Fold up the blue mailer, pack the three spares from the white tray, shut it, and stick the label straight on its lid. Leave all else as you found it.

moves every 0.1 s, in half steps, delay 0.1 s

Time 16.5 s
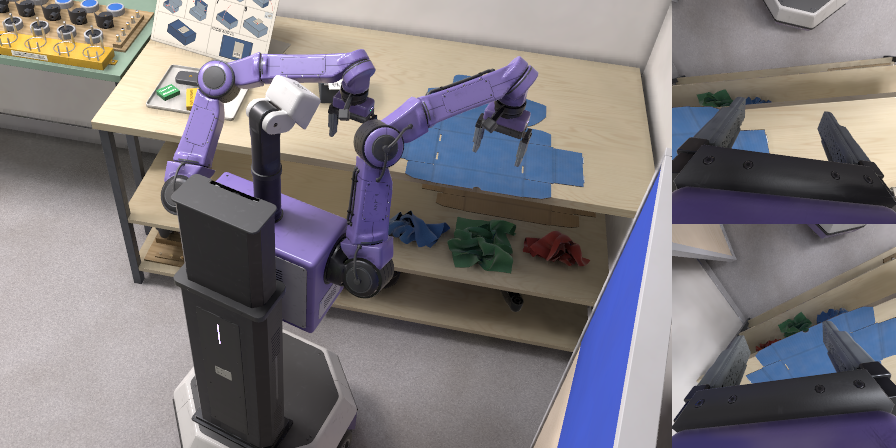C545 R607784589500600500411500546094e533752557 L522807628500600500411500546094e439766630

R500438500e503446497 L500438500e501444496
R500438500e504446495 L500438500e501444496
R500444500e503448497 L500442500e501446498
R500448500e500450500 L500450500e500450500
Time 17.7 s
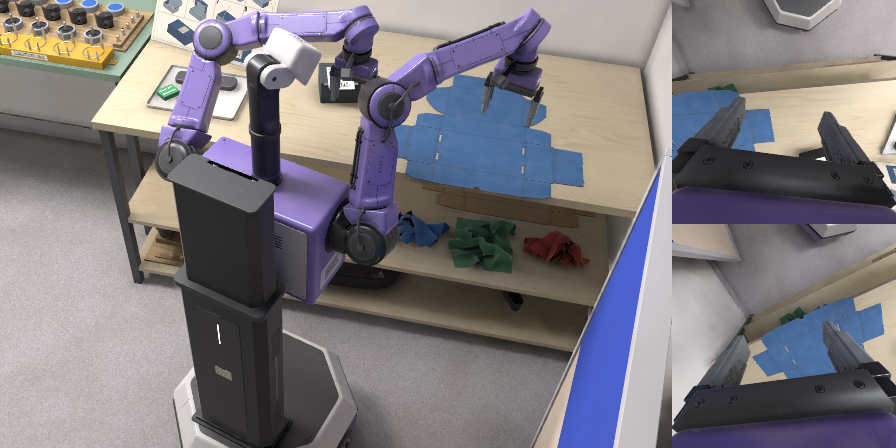C545 R607756589500600500411500546094e534725557 L522778628500600500411500546094e440739629

R498452499e498450499 L498452499e500450500
R500452500e499450502 L498452499e499452502
R500456500e497452503 L500456500e499452504
R500466500e495456505 L500466500e498458506
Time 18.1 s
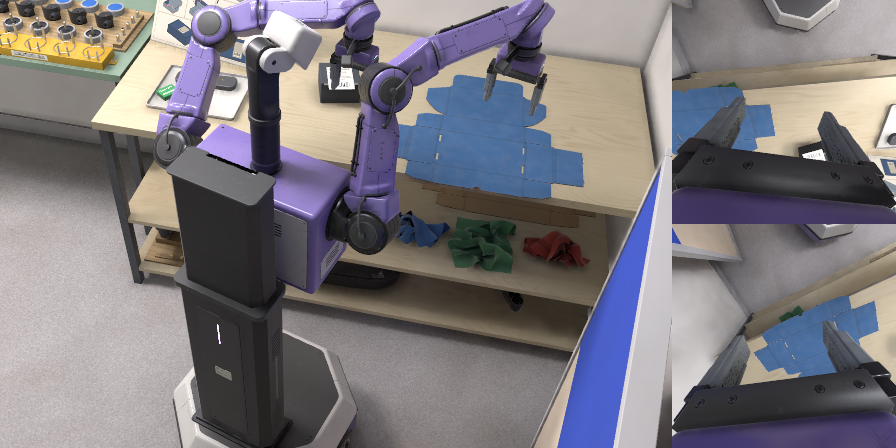C545 R607746589500600500411500546094e533714557 L522768627500600500411500546094e439728629

R500480500e495472505 L500480500e499474504
hold
hold
hold
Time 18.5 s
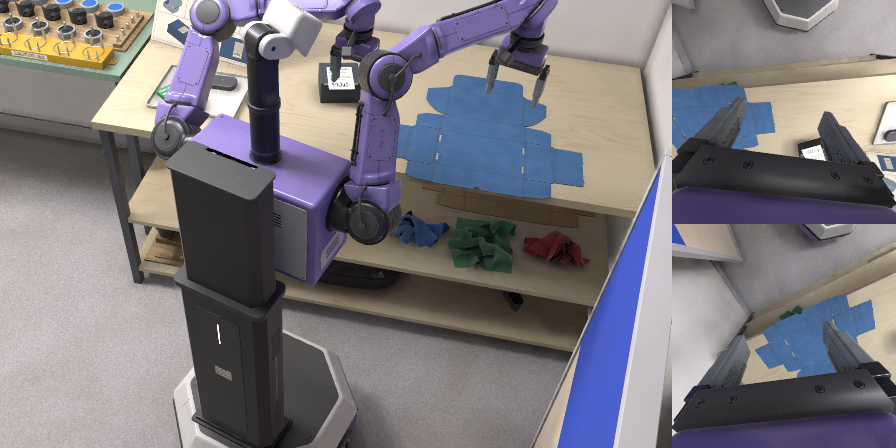C545 R607743589500600500411500546094e533710558 L522765627500600500411500546094e439724630

hold
hold
B500500497
B500500490
B500500480
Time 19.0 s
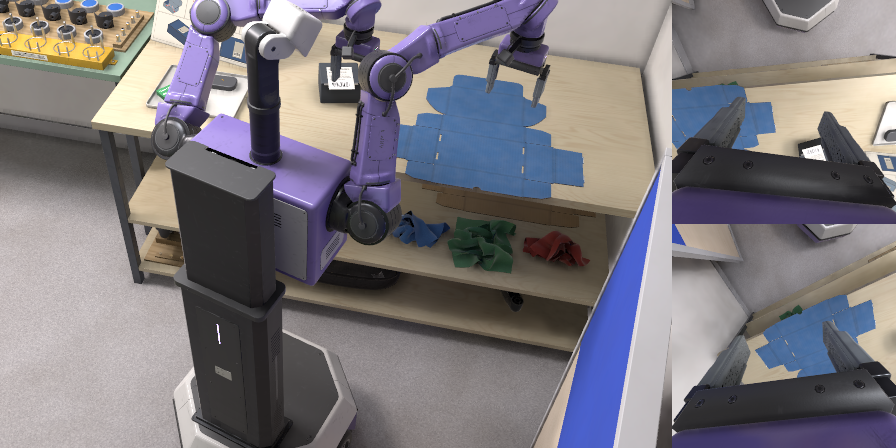C545 R607743589500600500411500546094e533710558 L522765627500600500411500546094e439724630

L502500499 B500500469
R501500496 B500500460
R501500496 B500500451
B500500443
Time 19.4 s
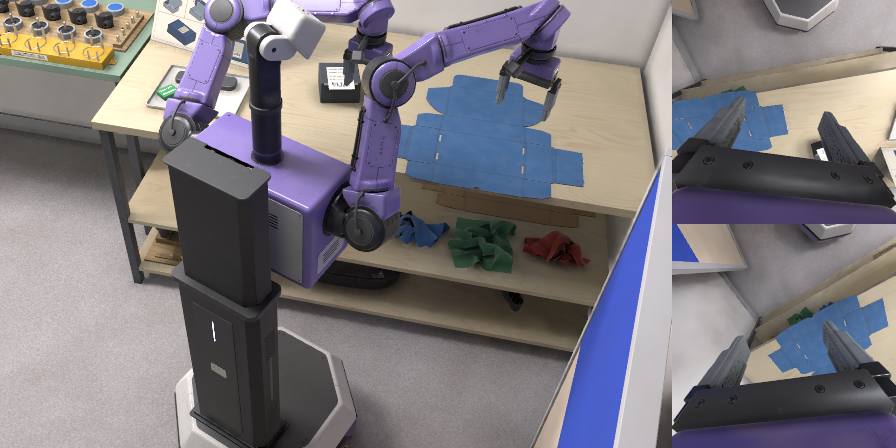C545 R612743575500600500416500554094e534710552 L531765622500600500416500554094e447725632

R501498498 L501498498 B500500435
B500500429
R501500496 B500500424
L501500498 B500500420
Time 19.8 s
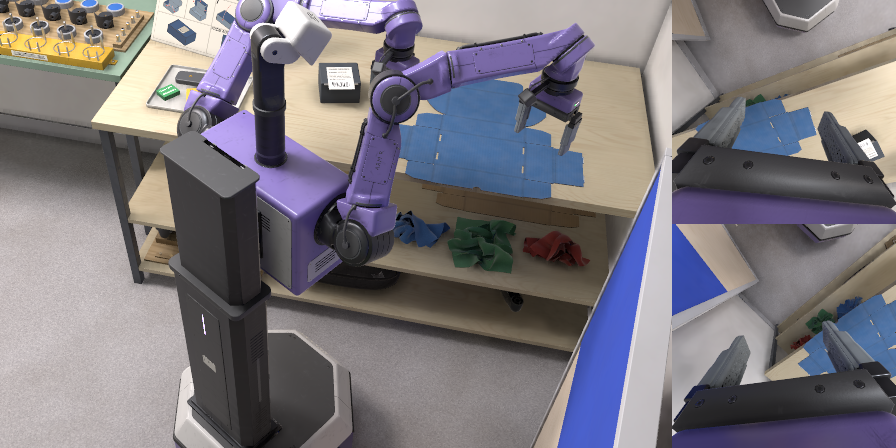C545 R617742547500600500428500570094e536710540 L546765608500600500428500569094e465724634

B500500417
B500500416
B500500416
R498498499 B500500417
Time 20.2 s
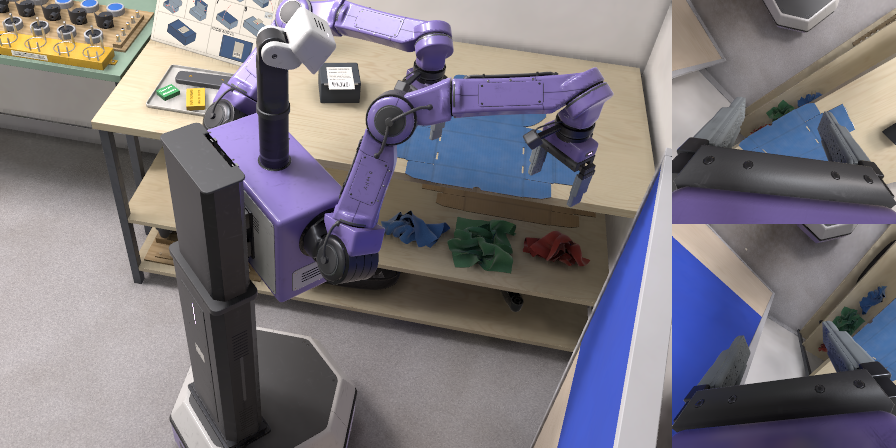C545 R615743511500600500447500585094e535710524 L561765587500600500447500585094e488724632

B500500419
B500500422
B500500428
B500500434
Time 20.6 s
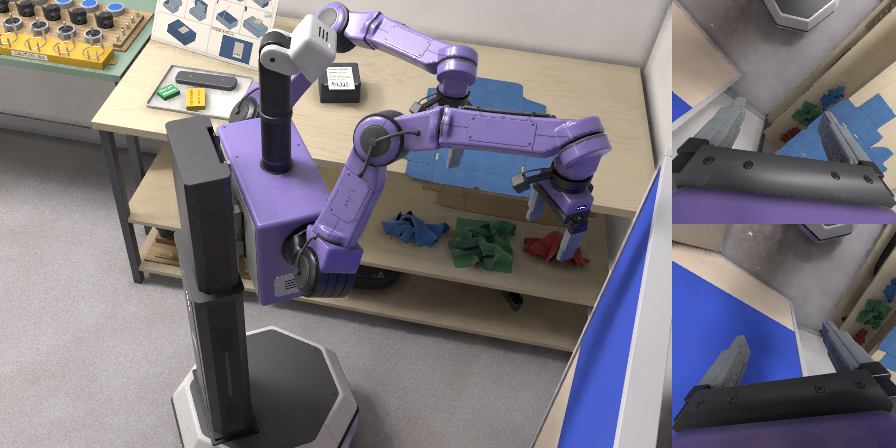C545 R605743478500600500468500595094e530710508 L570765564500600500468500595094e510724625

B500500441
R501500502 B500500449
R501500502 B500500458
B500500468
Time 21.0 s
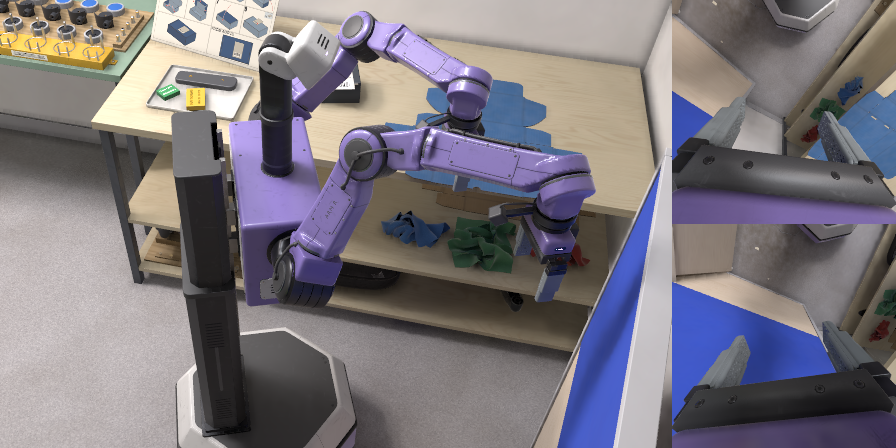C545 R594743456500600500484500599094e524710498 L574765547500600500483500599094e525724616

R501498504 B500500478
L499500504 B500500488
R501498504 B503500496
B509500500
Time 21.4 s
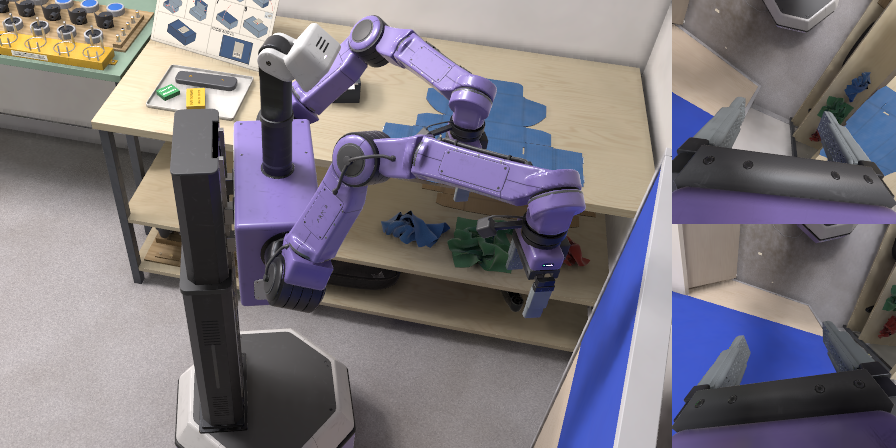C545 R589742449500600500489500599094e522710494 L574765541500600500489500599094e530724612

B514500501
B511500501
hold
B501500500
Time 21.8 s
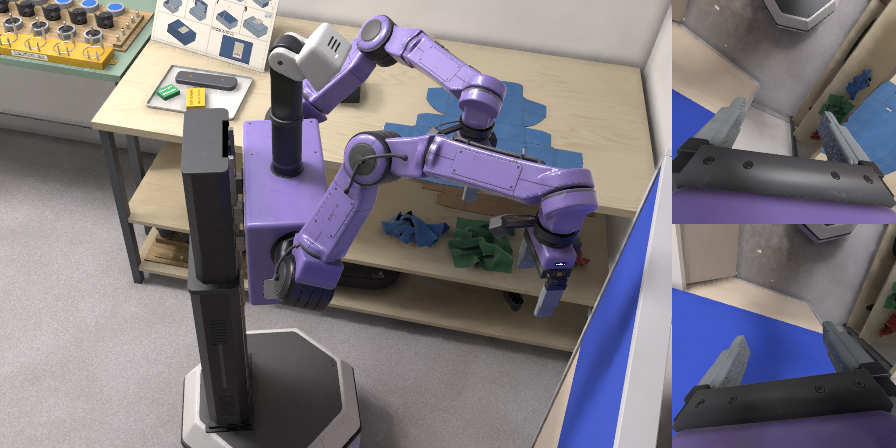C545 R595743450499600500489500599094e526710495 L579766542500600500489500599094e534724613

B502500500
B503500500
L506502502 B505500500
B506500500
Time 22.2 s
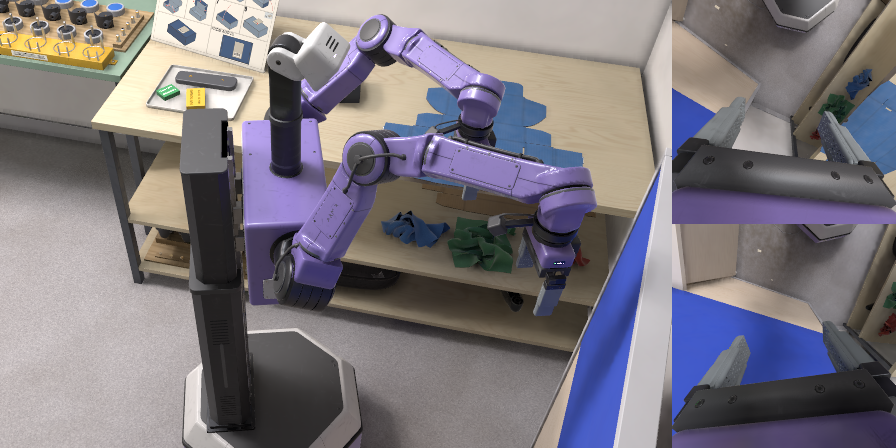C545 R594742450500600500489500599094e527710495 L579765542500600500489500599094e535724613

B506500500
B507500500
B508500500
B509500500
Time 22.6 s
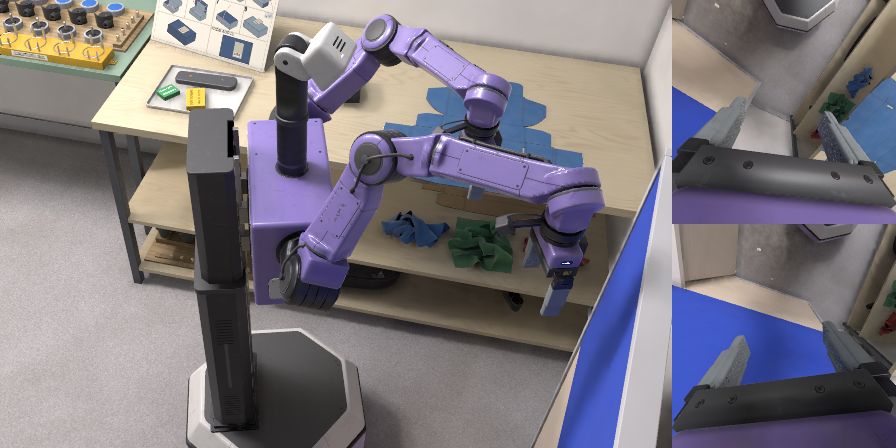C545 R597742451500600500489500599094e530710495 L582765543500600500489500599094e539724613

B509500500
B510500500
B510500500
B511500501
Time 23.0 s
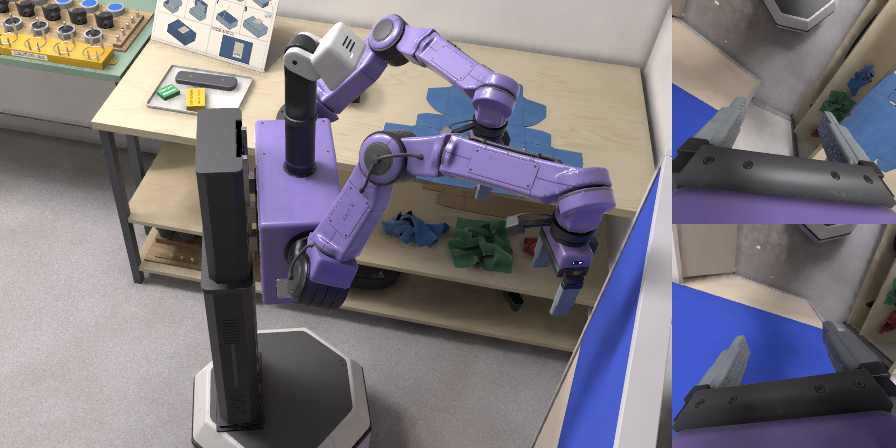C545 R601742451500600500489500599094e533710495 L586765543500600500489500599094e542724613

B511500501
B511500500
B511500500
B511500500
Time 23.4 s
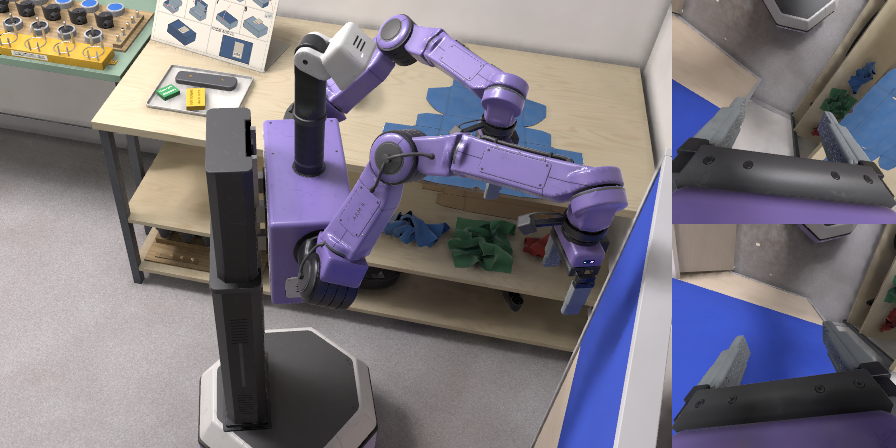C545 R606742452500600500489500599094e539710496 L591765544500600500489500599094e547724614

B511500500
B511500500
B511500500
B510500500
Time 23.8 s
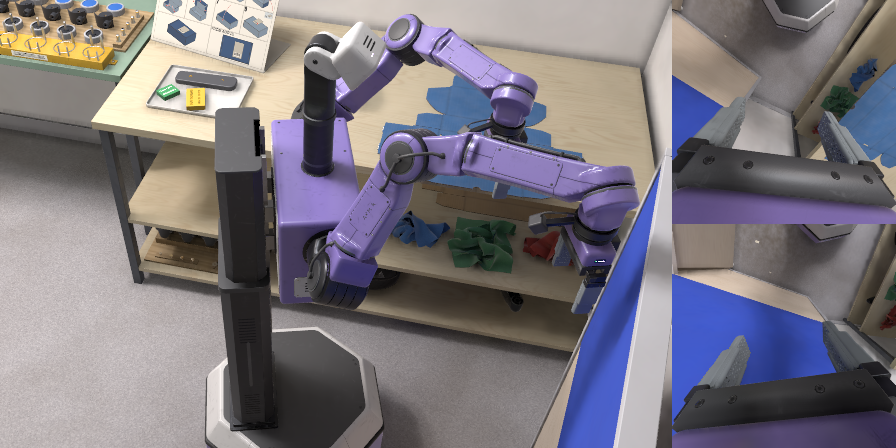C545 R611742452500600500489500599094e543710497 L596765544500600500489500599094e552724615

B509500500
B508500500
B508500500
B507500500
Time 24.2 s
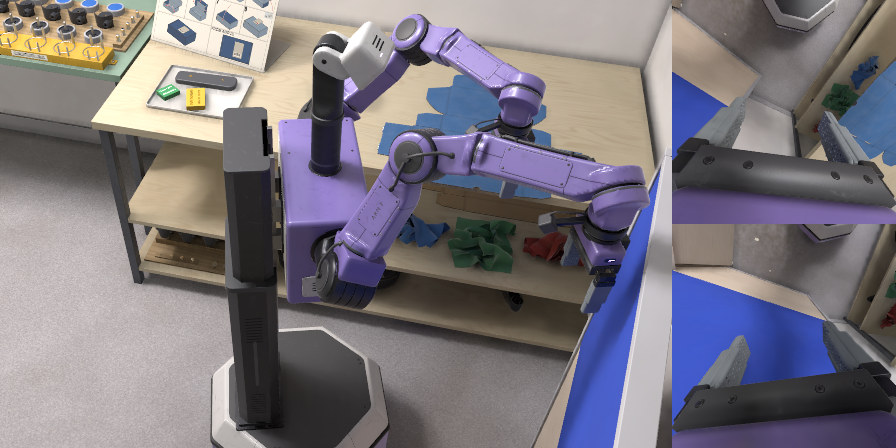C545 R614742453500600500489500599094e546710497 L599765545500600500489500599094e554724615

B506500500
B505500500
B504500500
B503500500
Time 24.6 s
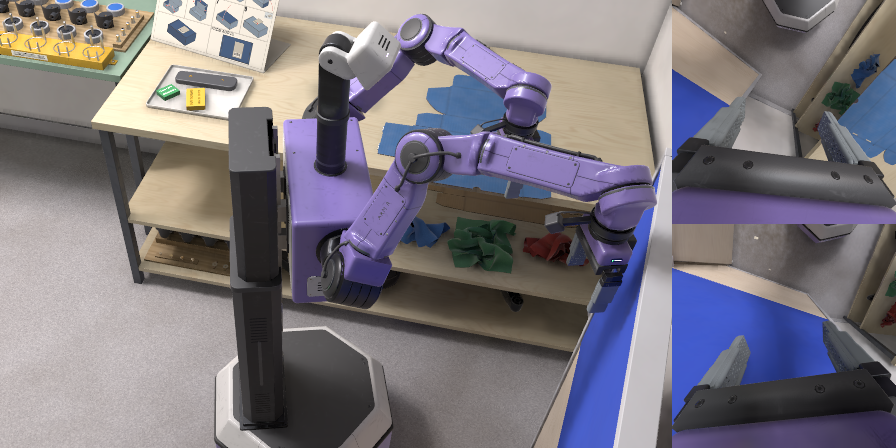C545 R617742453500600500489500599094e549710497 L601765545500600500489500599094e557724615

hold
hold
B501500500
B502500500
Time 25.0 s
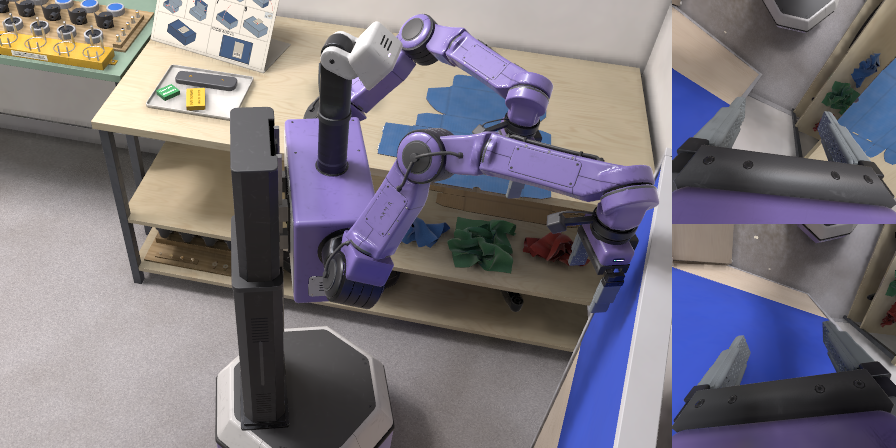C545 R617742453500600500489500599094e549710497 L602765545500600500489500599094e558724615

B503500500
B503500500
B504500500
B504500500
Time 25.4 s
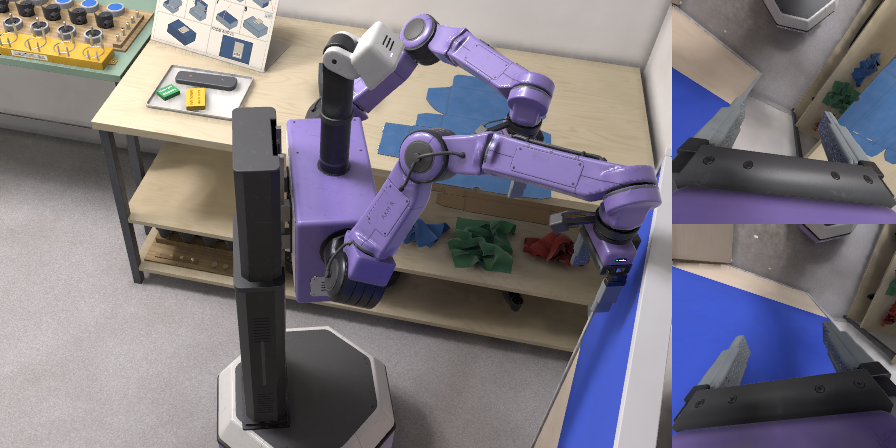C545 R618743453500600500489500599094e550710497 L603765545500600500489500599094e559724615

B505500500
B505500500
B505500500
B505500500
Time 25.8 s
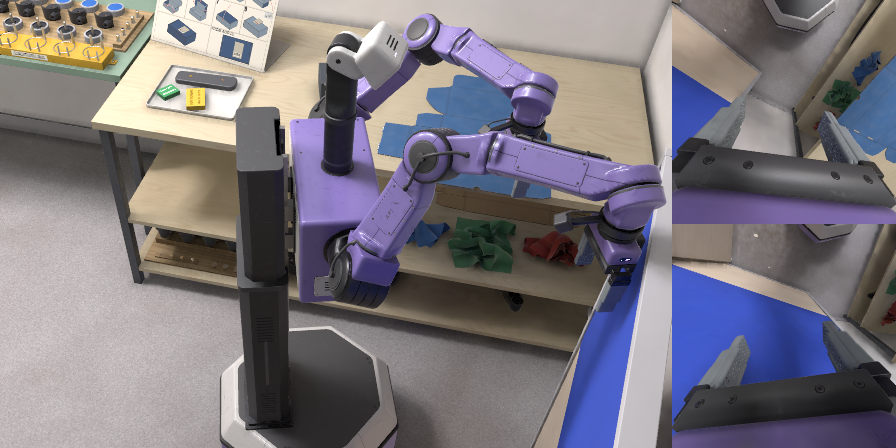C545 R620742453500600500489500599094e552710498 L605765545500600500489500599094e561724616

B504500500
B503500500
B503500500
hold
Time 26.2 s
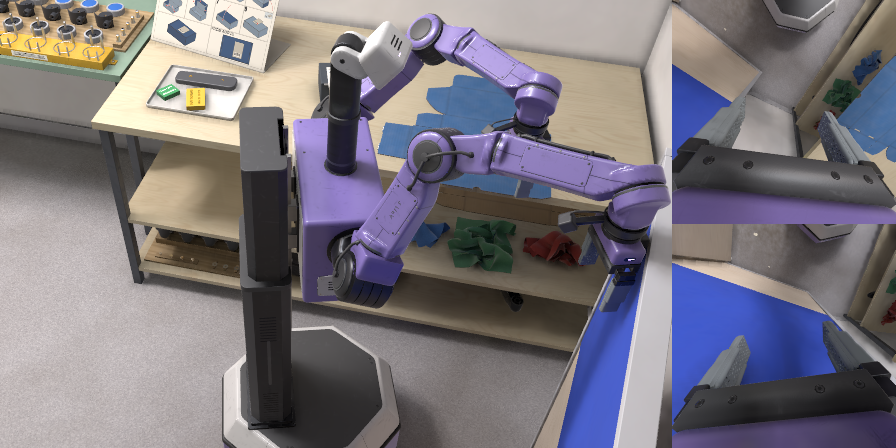C545 R622742454500600500489500599094e554710498 L606765546500600500489500599094e563724616

hold
hold
R500500500500500500500
hold
hold
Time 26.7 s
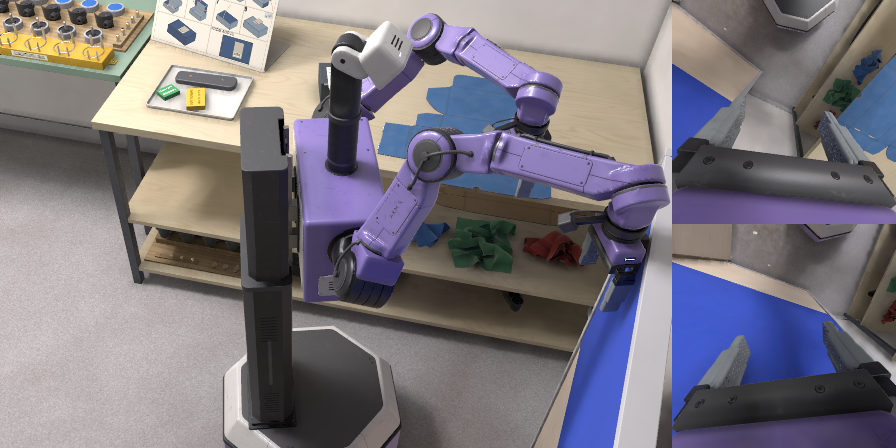C545 R622742454501600500489500599094e554710498 L607765546500600500489500599094e563724616

R500500500
hold
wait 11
B494500500
B480500500
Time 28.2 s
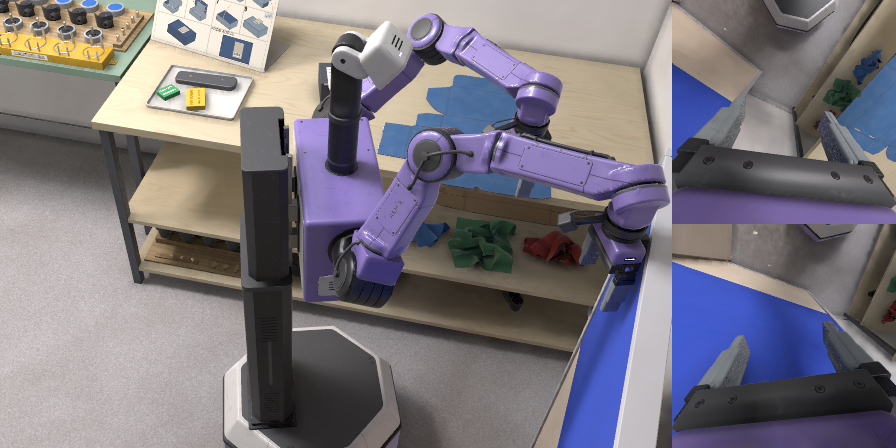C545 R622742454501600500489500599094e554710498 L607765546500600500489500599094e562724616

B464500500
B452500500
B445500500
B443500500
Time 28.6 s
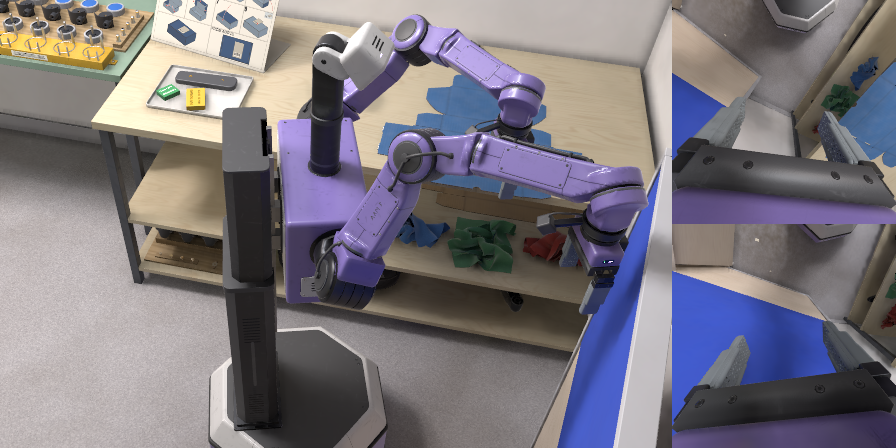C545 R606742452500600500489500599094e536710496 L591765544500600500489500599094e544724614

B447500500
B457500500
B471500500
B487500500
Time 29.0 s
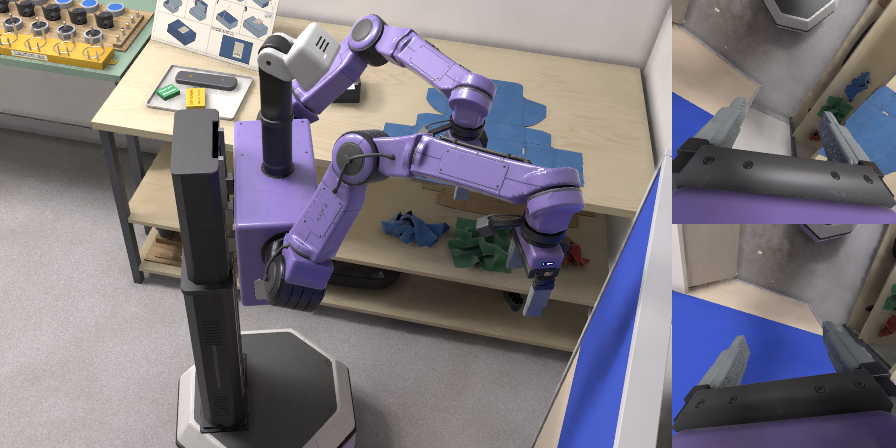C545 R587742450501600500489500599094e520710494 L572765542500600500489500599094e529724612

hold
hold
hold
hold
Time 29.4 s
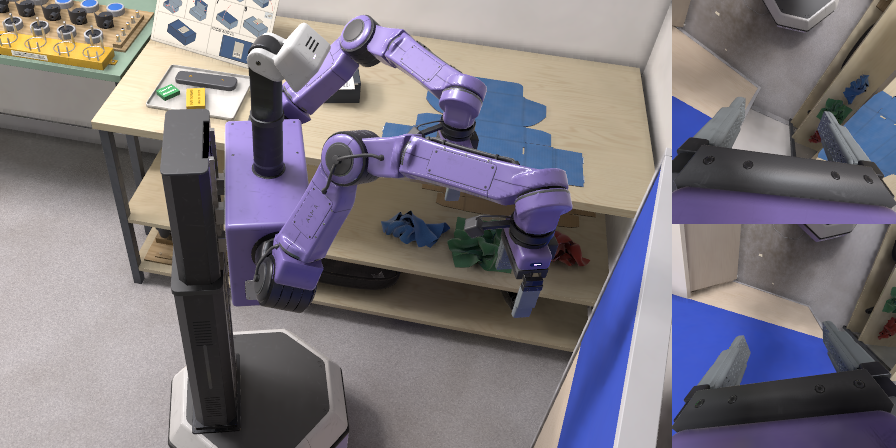C545 R585743449500600500489500599094e517710494 L570765542500600500489500599094e525724612

hold
hold
hold
hold
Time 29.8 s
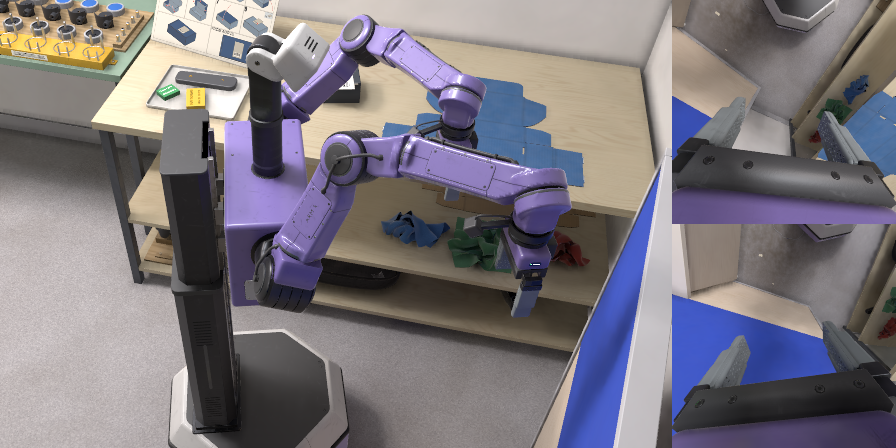C545 R585742449501600500489500599094e517710494 L569765542500600500489500599094e526724612

hold
hold
hold
L504500501501498498500
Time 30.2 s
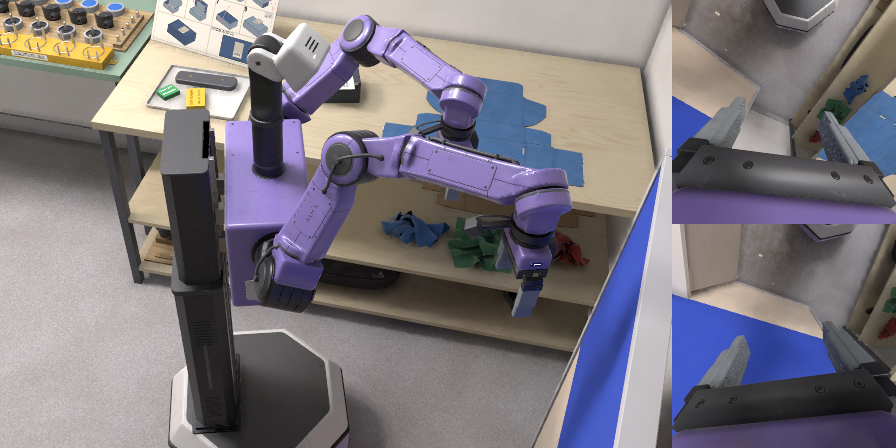C545 R585742449500600500489500599094e517710494 L569765542500600500489500599094e526724612

L508500502501494496500
L513500506500490492500
L521500508500486485500
L528500510501482482500
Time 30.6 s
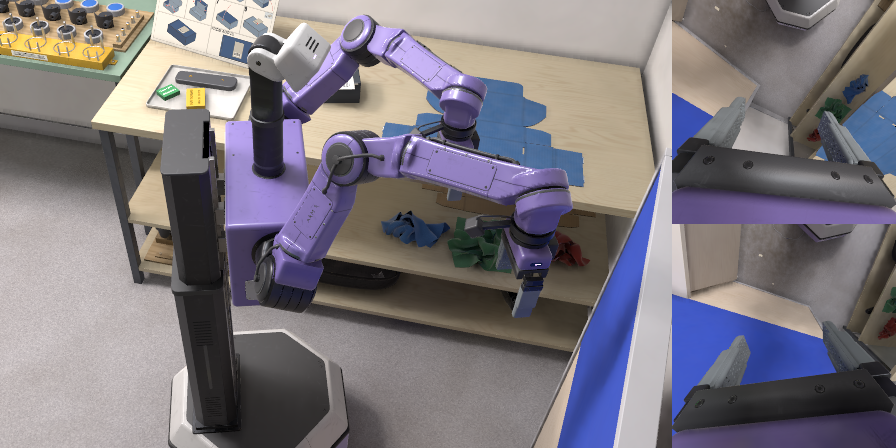C545 R585742449500600500489500599094e517710494 L571765542502600501486500599094e525724612

L536498512500478477500
L542496514499474475500
L546494515496472470500e499506518
L551490517493468465500e500506521
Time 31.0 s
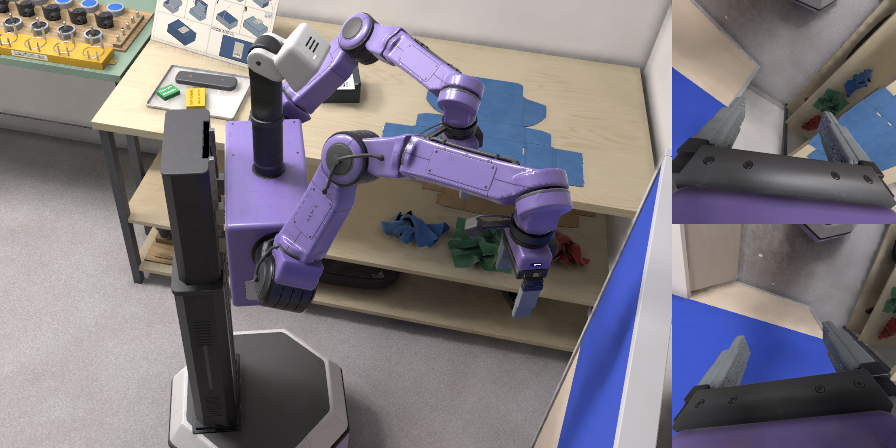C545 R585742449500600500489500599094e517710494 L577765544515599502473503596094e525724614

L556484516490466462500
L560478515487464459500
L562472516484462456500
L563464514479462450500
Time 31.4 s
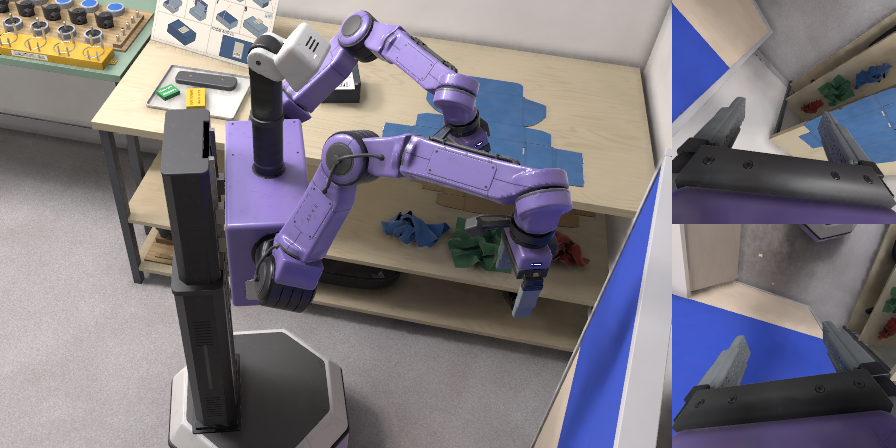C545 R585742449500600500489500599094e517710494 L586762547536593502456516588094e524725617

L563454512473462449500
L560446509465466446500
L557438504460468445500
L552430500454472443500
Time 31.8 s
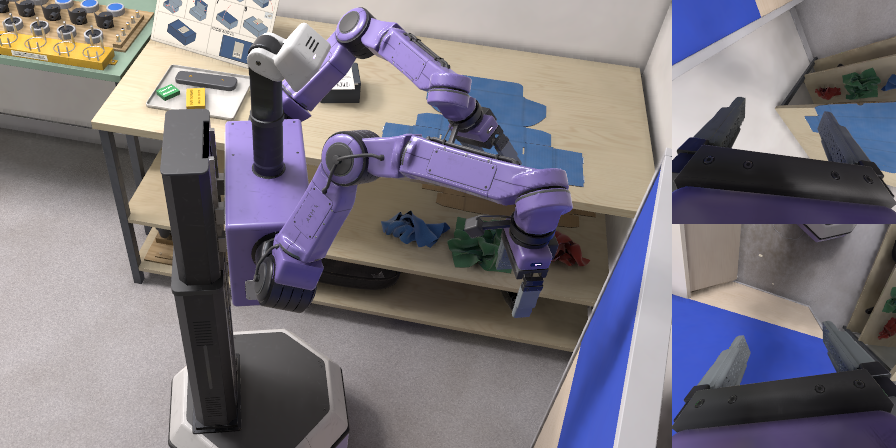C545 R585742449500600500489500599094e517710494 L598755549563578500446544572094e523725621

L543424494450478444500e489506530
L532416488443484446500e486506534
L521410483438492447500e484506533
L507406477435500450500e486508534
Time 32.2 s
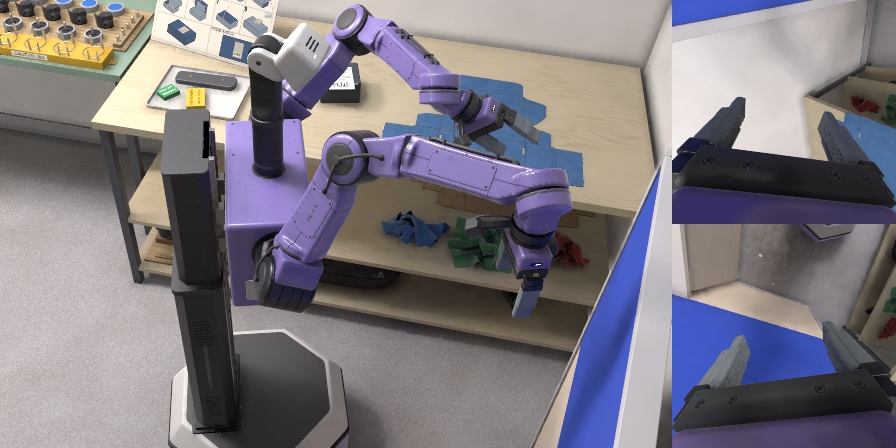C545 R585743449500600500489500599094e517710494 L606742548586551491458579545094e521726627

L494406471432510453500e486510535
L479408465431518457500e486510535
L464412460432526462500e484512535
L446418455434536469500e484512535
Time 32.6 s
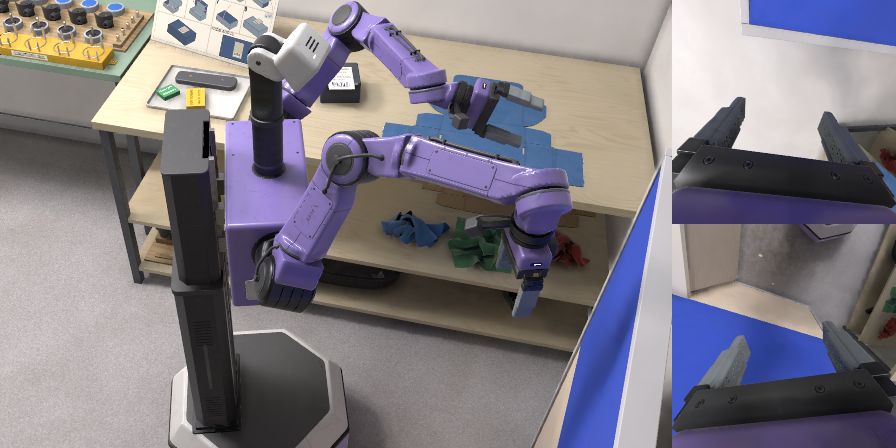C545 R585742449500600500489500599094e517710494 L606725543595517474485599507094e519728633

L432426453438544476500e482514534
L420436452445552480500e481516538
L414450459462560479500e479524544
L422474475491564474500e479534552
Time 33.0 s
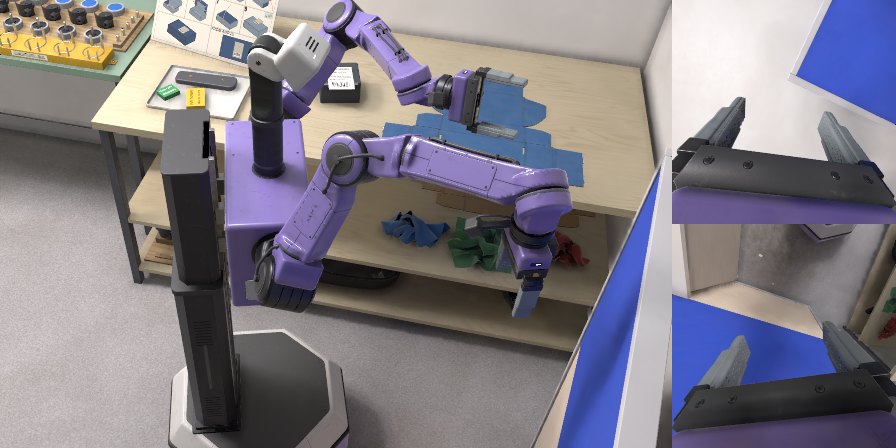C545 R585743449500600500489500599094e517710494 L593710534583484447498595468094e515731641

L435504494517560471500e477542558
L447538510534552470500e475546557
L455570520543546475500e474546553
L460598530551540481500e471546550
